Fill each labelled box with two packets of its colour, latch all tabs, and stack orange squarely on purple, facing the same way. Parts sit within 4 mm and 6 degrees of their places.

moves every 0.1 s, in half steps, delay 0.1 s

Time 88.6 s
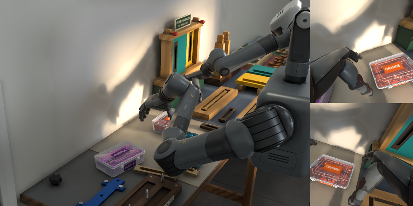C524 R537682675481594471421503562096t517478617i530615618m506617619r481616615e646600652 L507682629517594530592496460096t517511622i529397624m506395625r482395621e517664517

hold
hold
R500502500499500498500
hold
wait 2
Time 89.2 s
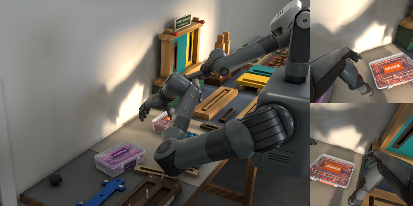C524 R538682675482594471421504562096t517478617i530615618m506617619r481616615e646601652 L507682629517594530592496460096t517511622i529397624m506395625r482395621e517664518

hold
hold
hold
hold
hold
hold
R499500498 L499500498
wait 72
Lm500502500
Lt500501500m500519499r501510501
Lt500502500m500544485r504541493
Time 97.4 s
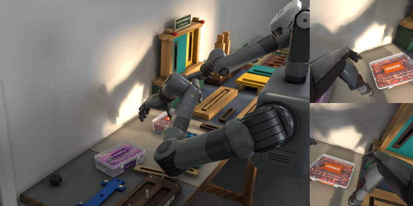C524 R537682675482594471421504562096t517478617i530615618m506617619r481616615e646601652 L507682629517594530592496460096t517511622i529397624m506395625r482395621e517664517

Li500498499m500555462r505559471
Lm500541457r504552449
Lm500519468r501526453
hold
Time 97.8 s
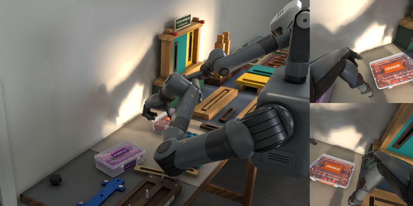C524 R537682675482594471421504562096t517478617i530615618m506617619r481616615e646601652 L507682629517594530592496460071t516513622i529398625m506452592r487454595e517664517

Lm500502493
Lm500500496r500500497
Ri500500501m500498500
Rt500502502i500497503m500482501r501489503
